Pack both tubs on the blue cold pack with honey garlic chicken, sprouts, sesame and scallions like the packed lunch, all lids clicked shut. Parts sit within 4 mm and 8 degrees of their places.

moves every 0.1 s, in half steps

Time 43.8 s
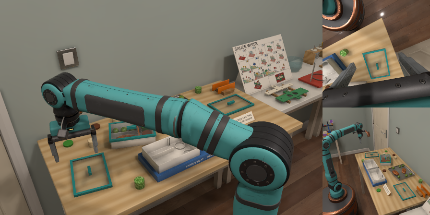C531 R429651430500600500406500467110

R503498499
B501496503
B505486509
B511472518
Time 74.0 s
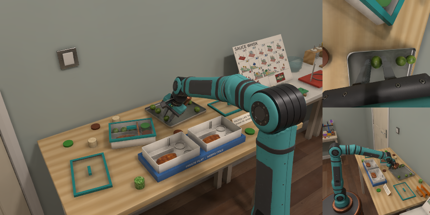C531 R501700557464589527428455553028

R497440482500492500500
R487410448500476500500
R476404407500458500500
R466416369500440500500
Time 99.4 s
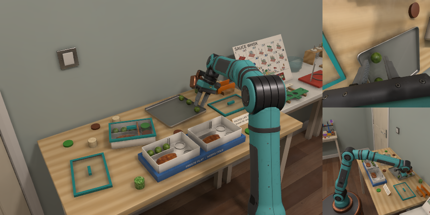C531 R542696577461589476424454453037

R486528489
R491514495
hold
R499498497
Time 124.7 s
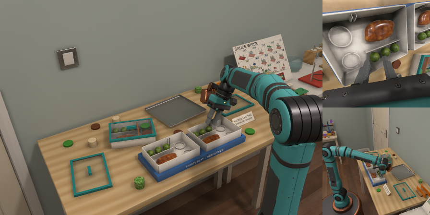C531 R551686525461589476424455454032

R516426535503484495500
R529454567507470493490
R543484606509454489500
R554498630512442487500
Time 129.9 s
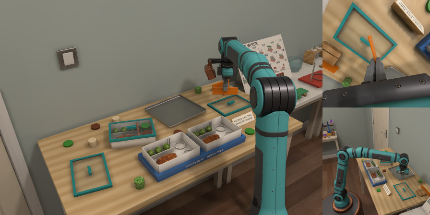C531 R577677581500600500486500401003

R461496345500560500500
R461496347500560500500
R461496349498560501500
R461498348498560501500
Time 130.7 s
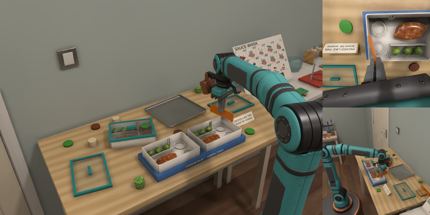C531 R563677530500600500425500434003

R473506395499542501500
R483512429499528502500
R491512464499516502500
hold
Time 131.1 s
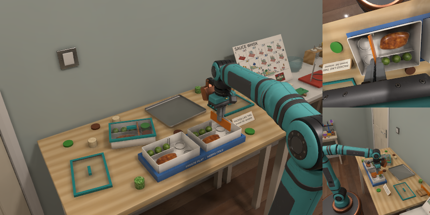C531 R560679518500600500415500448003

hold
hold
R501518498502498501500
R498542499
R498562499
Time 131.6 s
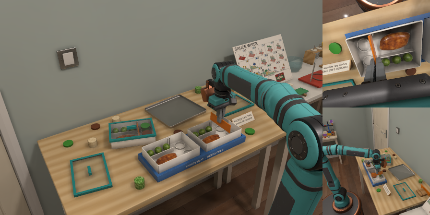C531 R560682518499600500415500448003

R498564499
R501550498
R501534498
R501516498
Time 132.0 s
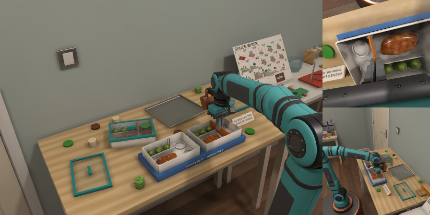C531 R560692518499600500415500448003

hold
hold
R501498498502500501500
hold
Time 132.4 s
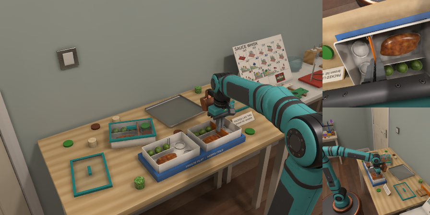C531 R560692518499600500415500448003

hold
R501500498501500498511
hold
hold
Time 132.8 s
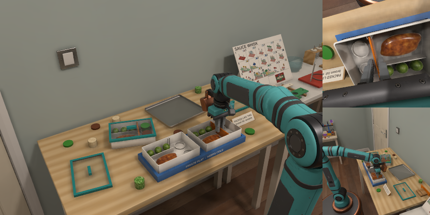C531 R560693518500600501415500448014

hold
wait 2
R499474497
R501452503500498500500
R505442526500490500500
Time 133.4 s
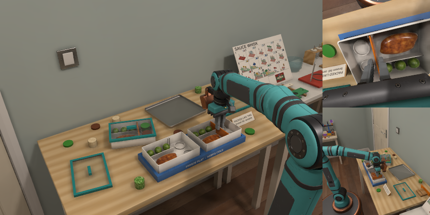C531 R560688518500600501415500447014

R513452560498478499500
R520472603497462498500
R525488634495450497508
R528496653495442494500
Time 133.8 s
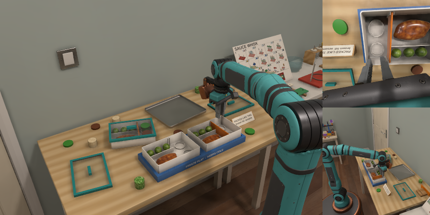C531 R563683536501600499429500429022

R530500657495442493500
R530498660497440494500
R532498657498442494500
R530498659498440494500
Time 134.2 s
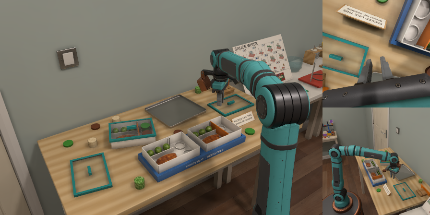C531 R568683564505600497458500409022

R529498658498442492500
R530498658499440492500
R530498660500440492500
R530496659502440491500
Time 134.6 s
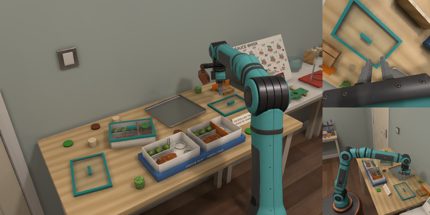C531 R573684592510600499493500400022

R529498660503442492500
R528496659502442492500
R528498660502442492500
R527500658503442492500
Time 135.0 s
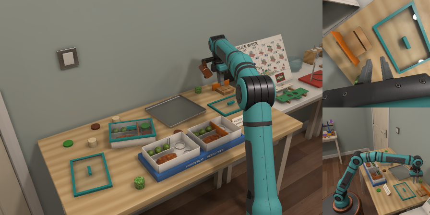C531 R579684620513599504527500404022

R526504650504444493500
R520512616504456495500
R514522580503470497500
R505518539504486497500
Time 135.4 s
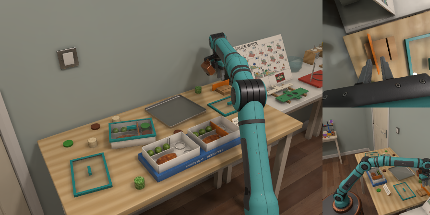C531 R582687639514599508550500414022

hold
R499500502501498498500
hold
hold
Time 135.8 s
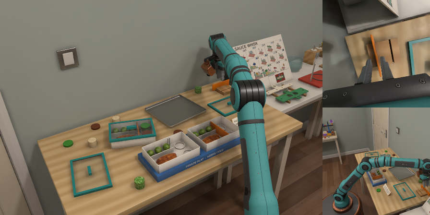C531 R582688641515598509552500414022

R503524499
R506546501
R506554501
R504538500
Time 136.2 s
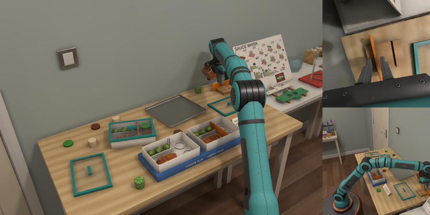C531 R583695641515598509552500414022

R501514498
hold
R501498498
hold
hold
